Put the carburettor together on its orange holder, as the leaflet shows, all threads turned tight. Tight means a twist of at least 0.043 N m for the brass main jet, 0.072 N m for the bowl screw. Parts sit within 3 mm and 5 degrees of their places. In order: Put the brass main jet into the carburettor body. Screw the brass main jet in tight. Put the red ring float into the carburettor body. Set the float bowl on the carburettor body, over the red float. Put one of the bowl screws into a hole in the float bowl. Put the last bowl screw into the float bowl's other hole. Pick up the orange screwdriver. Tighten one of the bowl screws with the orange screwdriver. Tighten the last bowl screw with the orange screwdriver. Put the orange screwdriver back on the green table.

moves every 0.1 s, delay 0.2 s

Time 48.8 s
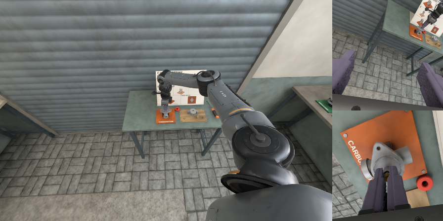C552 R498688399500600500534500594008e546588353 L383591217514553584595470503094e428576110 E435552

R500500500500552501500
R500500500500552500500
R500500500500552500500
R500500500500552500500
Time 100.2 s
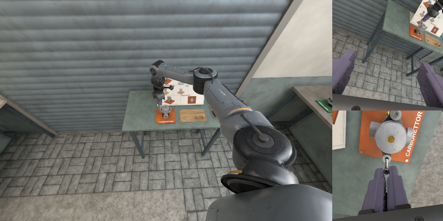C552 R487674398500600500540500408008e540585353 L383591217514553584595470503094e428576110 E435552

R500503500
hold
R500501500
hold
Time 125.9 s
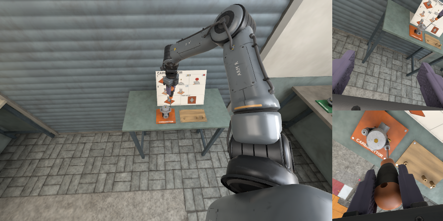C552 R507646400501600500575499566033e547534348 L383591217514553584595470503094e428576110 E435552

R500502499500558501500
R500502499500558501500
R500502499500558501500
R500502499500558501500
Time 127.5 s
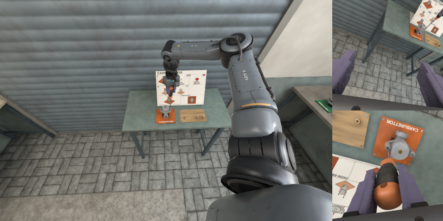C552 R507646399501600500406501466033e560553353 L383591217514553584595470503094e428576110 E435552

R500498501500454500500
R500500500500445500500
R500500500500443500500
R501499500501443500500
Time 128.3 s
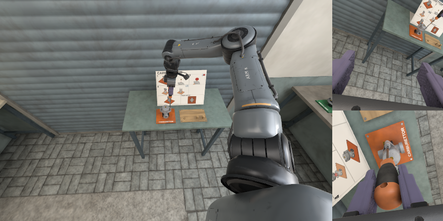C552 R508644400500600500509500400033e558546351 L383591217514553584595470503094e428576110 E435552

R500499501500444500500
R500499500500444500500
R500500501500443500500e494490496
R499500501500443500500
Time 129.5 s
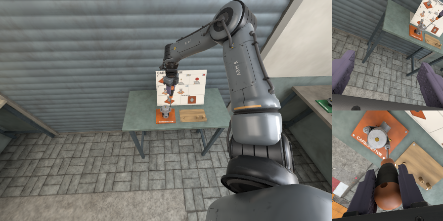C552 R507644400500600500544500590033e543530345 L383591217514553584595470503094e428576110 E435552

R499499499500448500500e490495496
R500500499500468500500
R500500500500489500500
R500500501500498500500
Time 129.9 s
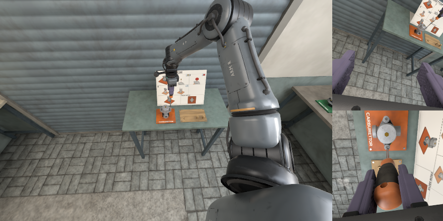C552 R507644400500600500473500596033e538527343 L383591217514553584595470503094e428576110 E435552

hold
hold
R500503500
R500506500500504500500
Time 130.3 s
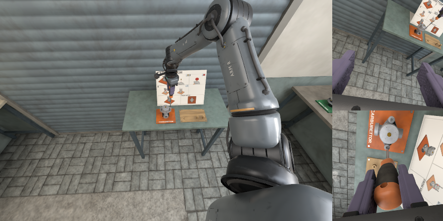C552 R507644400500600500463500593033e538527343 L383591217514553584595470503094e428576110 E435552

R500505500500524500500
R500502501500546500500
R501502500501556501500
R501502500501558501500
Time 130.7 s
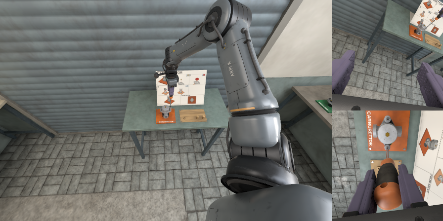C552 R507646400501600500498500600033e540530345 L383591217514553584595470503094e428576110 E435552

R501502500500558501500
R501502500500558501500
R501502500500558501500
R501502500500558501500
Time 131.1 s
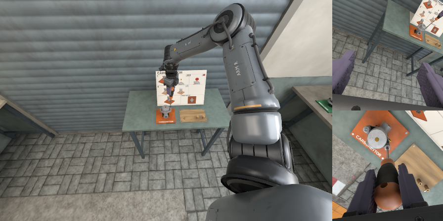C552 R507646400500600500567500574033e546533347 L383591217514553584595470503094e428576110 E435552

R500502500500558501500
R500502499500558501500
R500502499500558501500
R500502499500558501500
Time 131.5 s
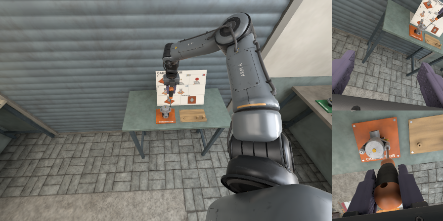C552 R507646400501600500599499485033e553540350 L383591217514553584595470503094e428576110 E435552

R500502499500558501500
R500502499500558501500
R499502499500558501500
R499502499500558501500
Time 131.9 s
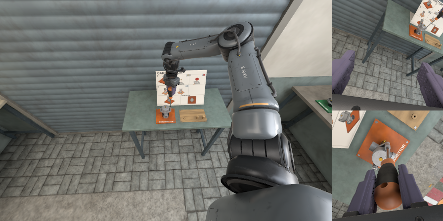C552 R508646400501600500552500415033e556546352 L383591217514553584595470503094e428576110 E435552

R499502499501558501500
R499502499501558501500
R499502500500558502500
R499502500500558502500
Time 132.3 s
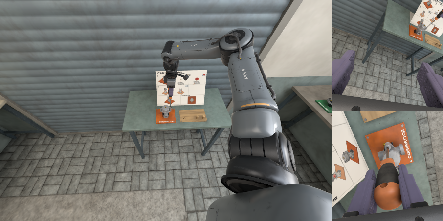C552 R507646399501600500479500402033e558549352 L383591217514553584595470503094e428576110 E435552

R499502500501558501500
R498501500501554501500
R499498501501531501500
R500494501500504501500
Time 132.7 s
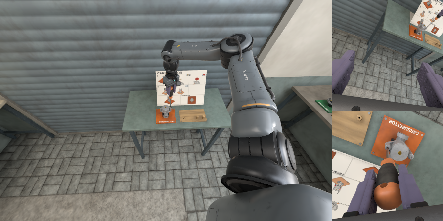C552 R507646399501600500408501461033e559553353 L383591217514553584595470503094e428576110 E435552

R500494501500475501500
R500497500500453500500
R500500499500445500500
R500500500501444500500
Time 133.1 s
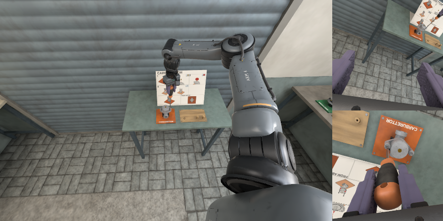C552 R507644399500600500423500436033e560552353 L383591217514553584595470503094e428576110 E435552

R501500501501444500500
R501499501500443499500
R500499501500443499500
R500500501500443500500
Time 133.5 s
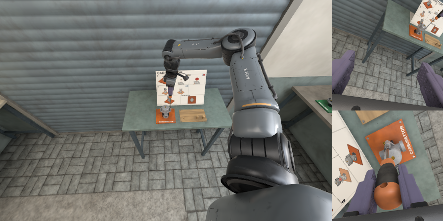C552 R508644399500600500499500400033e558548352 L383591217514553584595470503094e428576110 E435552

R500500500500444500500e496492498
R500500501500444500500
R500500501500443500500
R499499501500443500500
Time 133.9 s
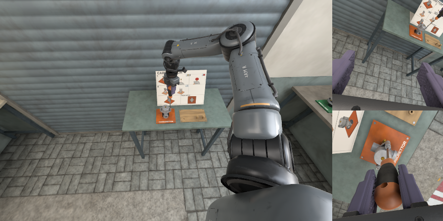C552 R508644400500600500575500434033e556543351 L383591217514553584595470503094e428576110 E435552

R499499500500444500500
R499500500500444500500
R500500500500443500500
R500500500500443500500
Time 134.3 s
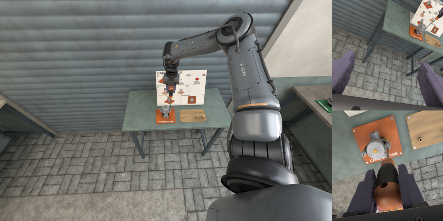C552 R507644400500600500600500503033e553539350 L383591217514553584595470503094e428576110 E435552

R499500500500443500500
R499500500500443500500
R499500500500444500500
R500499500500444500500
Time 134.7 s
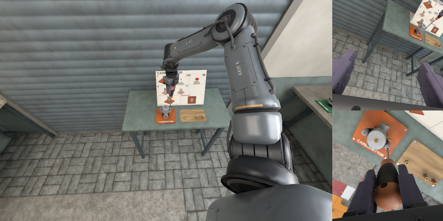C552 R507644400500600500553500585033e545532346 L383591217514553584595470503094e428576110 E435552

R500499500500444500500
R500500499500447500500
R500500499500467500500
R500500500500489500500
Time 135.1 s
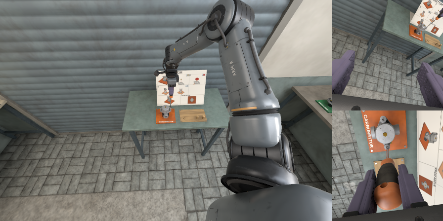C552 R507644400500600500473500596033e538527343 L383591217514553584595470503094e428576110 E435552

hold
hold
R500503501
R500506501500504500500
R500505500500524500500
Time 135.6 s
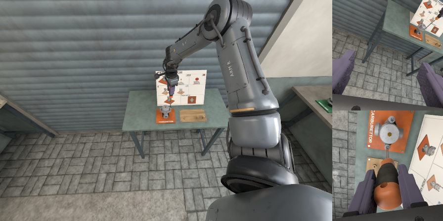C552 R507645400500600500463500593033e537527343 L383591217514553584595470503094e428576110 E435552

R500502501500546500500
R501502500501556501500
R501502500501557501500
R501502500500558501500
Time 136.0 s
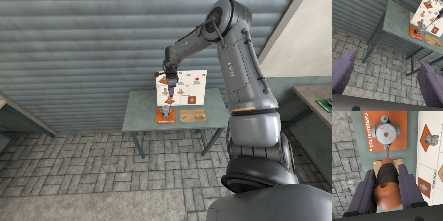C552 R507646400501600500509500600033e542531345 L383591217514553584595470503094e428576110 E435552

R501502500500558501500
R500502500500558501500
R500502500500558501500
R500502499500558501500
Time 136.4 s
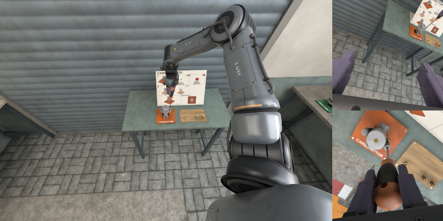C552 R507646400500600500582499558033e549536348 L383591217514553584595470503094e428576110 E435552

R500502499500558501500
R500502499500558501500
R500502499500558501500
R500502499500558501500
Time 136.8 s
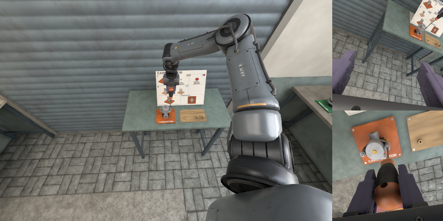C552 R507646400501600500599499485033e553540350 L383591217514553584595470503094e428576110 E435552

R500502499500558501500
R500502499500558501500
R499502499501558501500
R499502499501559501500
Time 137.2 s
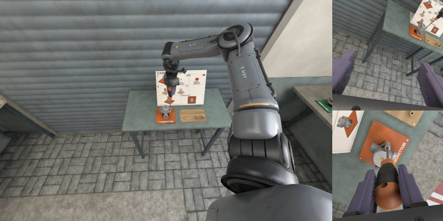C552 R508646400501600500543499410033e557547352 L383591217514553584595470503094e428576110 E435552

R499502500500558501500
R499502500500558502500
R499502500501558501500
R499502500501558501500e503505501
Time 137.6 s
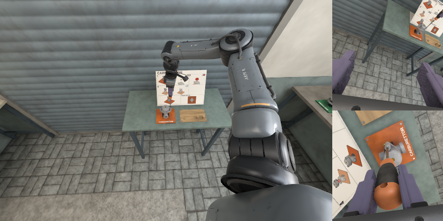C552 R507646399501600499458500409033e559551353 L383591217514553584595470503094e428576110 E435552

R499501500501554501500
R499498500501531501500
R499494500501504501500e501494499
R500494501500477501500e498489498
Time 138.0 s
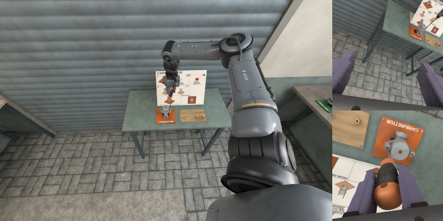C552 R507646399501600500408500461033e559552353 L383591217514553584595470503094e428576110 E435552

R500497501500457500500e495489498
R501500500500449499500
R501500500500448500500
R501499500500448500500
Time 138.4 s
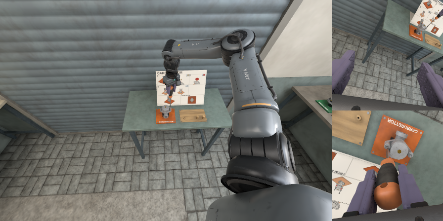C552 R507644399500600500428500431033e558548352 L383591217514553584595470503094e428576110 E435552

R501499500500448500500
R500500501500448500500
R500500501500448500500
R500500501501448500500
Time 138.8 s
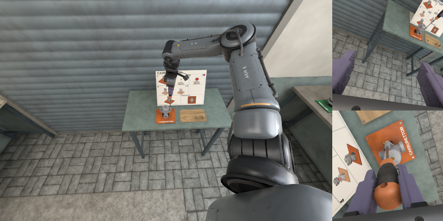C552 R507644399500600500499500400033e556544351 L383591217514553584595470503094e428576110 E435552

R500500501501448500500e495491497
R500500500500448500500
R500500500500448500500
R499499501500448500500
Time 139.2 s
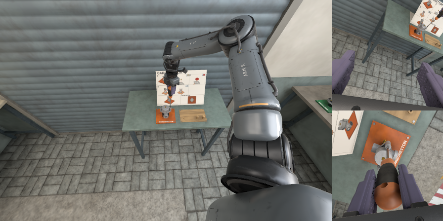C552 R508644400500600500571500429033e553539350 L383591217514553584595470503094e428576110 E435552

R499499501500449500500
R500500500500448500500
R500501500501451500500
R500504500500470500500
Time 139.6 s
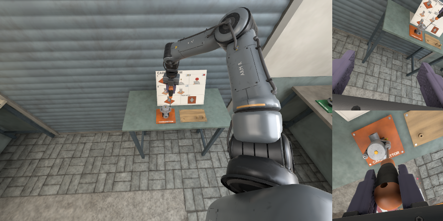C552 R507644400500600500600500500033e548534347 L383591217514553584595470503094e428576110 E435552

R500506500500493500500
R500504501500519500500
R500502500500538500500
R500502500500546501500
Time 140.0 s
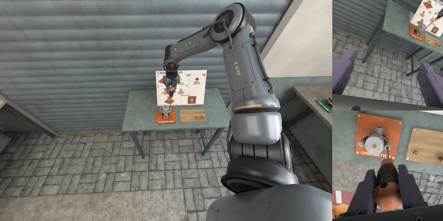C552 R507646400500600500595500532033e547534347 L383591217514553584595470503094e428576110 E435552

R501502499500548501500
R500502499500548501500
R500502499500548501500
R500502499500548501500
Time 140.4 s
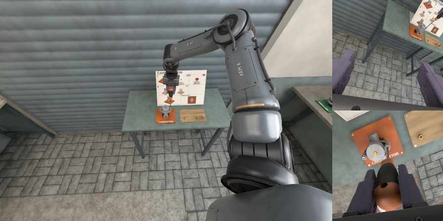C552 R508646400501600500594500465033e551539349 L383591217514553584595470503094e428576110 E435552

R500502499500547501500
R500502500500541501500
R500502500500535501500
R500502500500532501500
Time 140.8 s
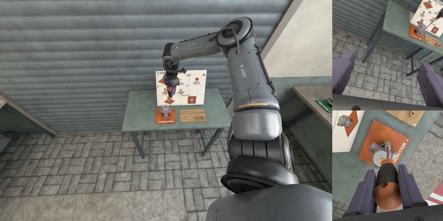C552 R508646400501600500549500413033e555543351 L383591217514553584595470503094e428576110 E435552

R500502499500531501500
R499502499501532501500
R499502499500530501500
R500502500500519501500
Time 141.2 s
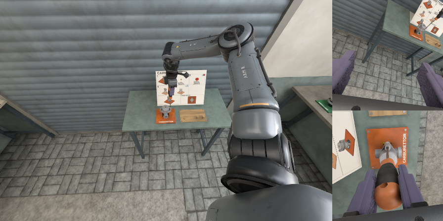C552 R508646400501600500510500401033e556545352 L383591217514553584595470503094e428576110 E435552

hold
hold
R500502500500499501500
R499501500500497501500
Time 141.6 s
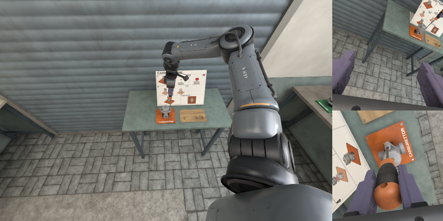C552 R508646399501600500483500401033e557547352 L383591217514553584595470503094e428576110 E435552

R499497500500497501500
R499493500500495501500
R498489500500487501500
R497488500500476500500
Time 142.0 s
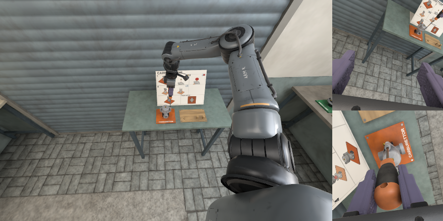C552 R507645399500600500488500401033e558546352 L383591217514553584595470503094e428576110 E435552

R494491500501464499500
R492496499500455499500 L500500500
R492499499500450500500
R493499500500449500500
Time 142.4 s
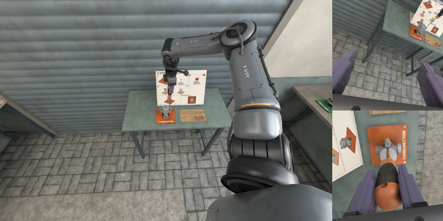C552 R505641399500600500531500405033e554541350 L383591217514553584595470503094e428576110 E435552

R493499500500449500500
R492499500500449500500
R492499500500449500500
R493498500500449500500
